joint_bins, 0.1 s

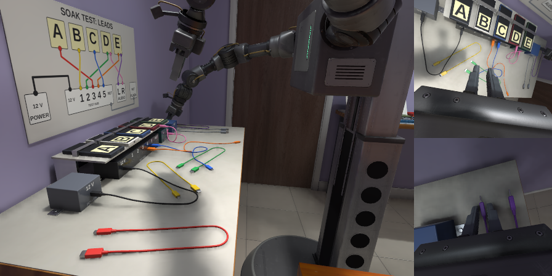R joints 84 29 -122 57 -33 -5 -53, 743 -359 17, 50 -1 -87, -2 -100 0, 18. L joints 119 50 -104 128 -64 0 -6, 505 235 304, 39 -28 -88, 0 -95 31, 16. Torso joints 731. Base. Camera 314 873 321, 15 -95 -29, -99 -16 2

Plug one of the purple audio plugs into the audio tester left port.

128 128 128 128 128 128 128 0 128 128 128 128 128 128 128 37 128 128 128 128
